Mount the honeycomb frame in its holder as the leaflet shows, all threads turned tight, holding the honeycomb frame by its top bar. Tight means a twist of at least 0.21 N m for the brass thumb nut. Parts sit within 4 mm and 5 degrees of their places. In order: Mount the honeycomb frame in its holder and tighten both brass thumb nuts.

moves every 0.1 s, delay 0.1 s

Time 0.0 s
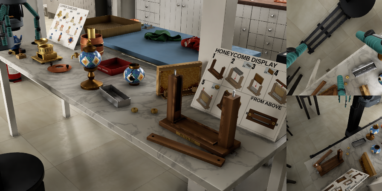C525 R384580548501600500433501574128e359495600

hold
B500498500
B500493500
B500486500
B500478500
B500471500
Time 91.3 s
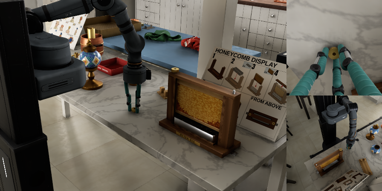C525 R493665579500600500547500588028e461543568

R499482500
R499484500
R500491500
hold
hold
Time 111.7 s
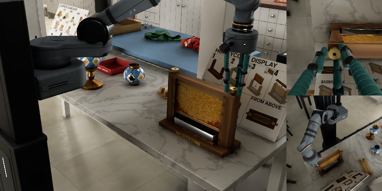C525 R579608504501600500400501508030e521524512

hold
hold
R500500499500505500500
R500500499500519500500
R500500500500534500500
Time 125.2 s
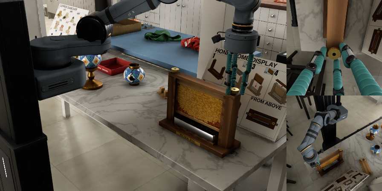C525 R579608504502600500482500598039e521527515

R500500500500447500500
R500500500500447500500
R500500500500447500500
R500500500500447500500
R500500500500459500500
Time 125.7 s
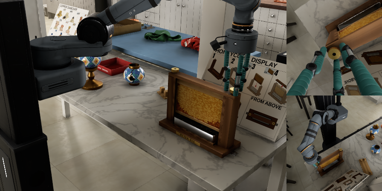C525 R579608504501600500408501539039e521525512

R500500500500474500500
R500500500500488500500
R500500500500496500500
hold
R500500500500500500478
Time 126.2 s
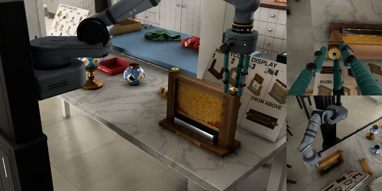C525 R579608504501600500400501505039e521524511

hold
hold
hold
hold
hold
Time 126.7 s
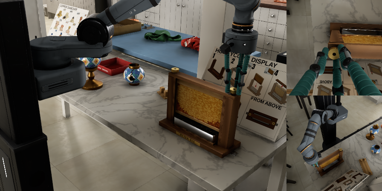C525 R579608504501600500400501505028e521524511

R500500500500501500500
R500500500500513500500
R500500500500528500500
R500500500500542500500e502506507
R500500500500550500500
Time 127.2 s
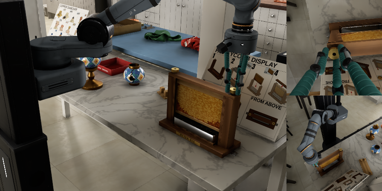C525 R579608504501600500406501533028e521525513

R500500500500553500500
R500500500501553500500
R500500500501554500500
R500500500500554500500
R500500500500554500500
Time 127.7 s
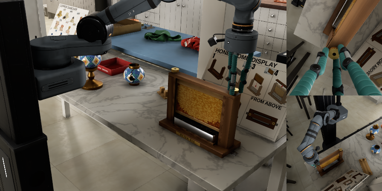C525 R579608504501600500475500597028e521528515

R500500500501554500500
R500500500501554500500
R500500500500554500500
R500500500500554500500
R500500500500554500500e500511504
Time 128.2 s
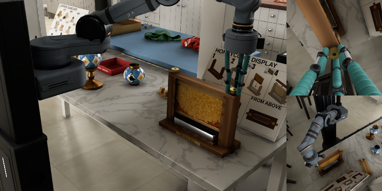C525 R579608504501600500568499573028e521531517

R500500500500554500500
R500500500501554500500
R500500500501554500500
R500500500500554500500
R500500500500554500500
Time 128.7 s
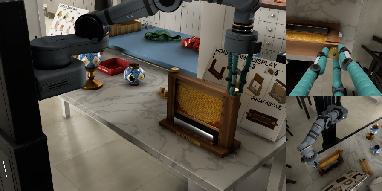C525 R579609504501600500598499481028e521537518

R500500500500554500500
R500500500500550500500
R500500500500544500500e503512501
R500500500500538500500
R500500500500534500500
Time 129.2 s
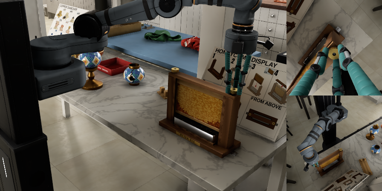C525 R579609504501600500546500411028e522542519

R500500500500530500500
R500500500500525500500
R500500500500521500500
R500500500500517500500
R500500500500511500500
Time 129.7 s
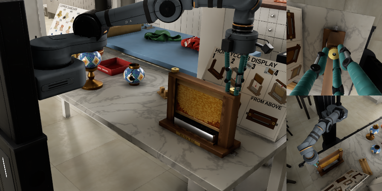C525 R579609504501600500500500400028e522544519

hold
hold
R500500500500501500512
hold
hold
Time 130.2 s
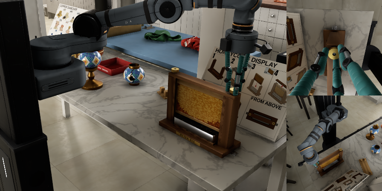C525 R579609504501600500494500400031e522544519

hold
hold
R500494500
R500486500500500500537
R500476500
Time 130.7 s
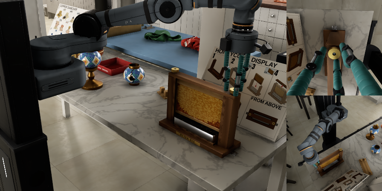C525 R579607504501600500493500400040e522543519

R500469500
R500466499
R500466499
R500471499
R499479500
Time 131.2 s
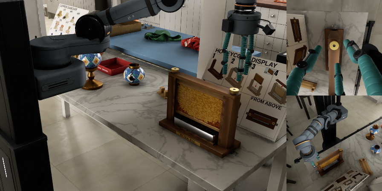C525 R579590504501600500493500400074e523533515

R500489500
hold
R500500500
hold
hold
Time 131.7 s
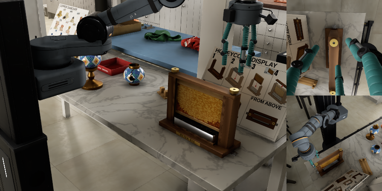C525 R579586504501600500493500400077e523531514

hold
hold
hold
hold
hold
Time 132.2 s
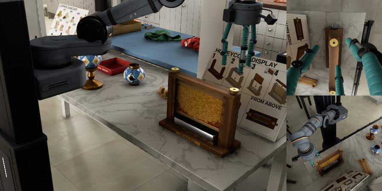C525 R579586504501600500493500400077e523531514

hold
hold
hold
hold
hold
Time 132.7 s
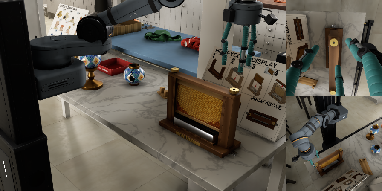C525 R579586504501600500493500400077e523531514

done
